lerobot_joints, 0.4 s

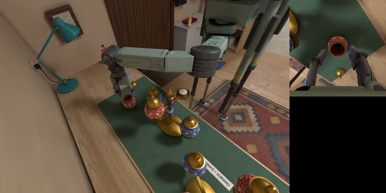R joints -25 107 92 89 73 88 -106, 744 -191 128, 0 0 -100, 68 -74 0, 67. Torso joints 612. Base. Camera 926 312 664, -34 -57 -75, -76 63 -14
{"j1.pos": -25.4, "j2.pos": 107.0, "j3.pos": 92.1, "j4.pos": 89.3, "j5.pos": 72.8, "j6.pos": 88.2, "j7.pos": -105.9, "grip.pos": 56, "t1.pos": 612.3, "forward.pos": 0.0, "left.pos": 0.0, "turn_left.pos": 0.0}

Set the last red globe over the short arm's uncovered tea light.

{"j1.pos": -25.6, "j2.pos": 105.5, "j3.pos": 93.6, "j4.pos": 90.3, "j5.pos": 74.4, "j6.pos": 86.4, "j7.pos": -105.9, "grip.pos": 56, "t1.pos": 612.3, "forward.pos": 0.1, "left.pos": 0.0, "turn_left.pos": 0.0}
